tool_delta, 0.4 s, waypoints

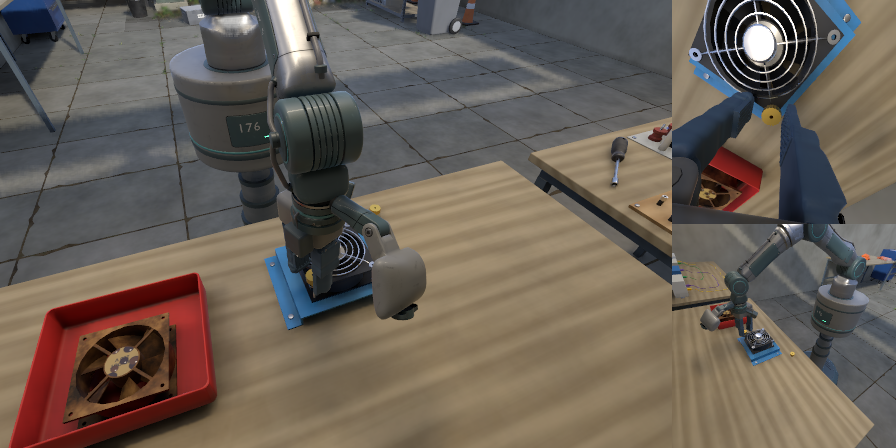R -21 423 323, -1 100 0, 70 1 -72, 38. Camera 503, 0 68 73, 100 -1 0

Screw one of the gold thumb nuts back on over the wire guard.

R511494499500501395500
